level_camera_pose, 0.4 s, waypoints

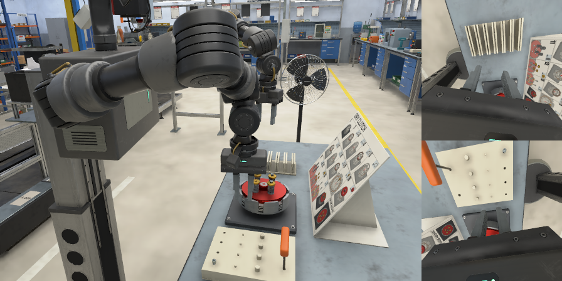R 75 418 696, 0 100 0, -99 0 16, 22. L 202 353 1129, 0 100 0, 83 0 -56, 46. Base. Camera 575, -1 36 93, 100 2 0
R519605424500600500401500516022 L551588532500600500583500444046 B500500500

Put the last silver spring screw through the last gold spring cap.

R503617403500600500420500440022
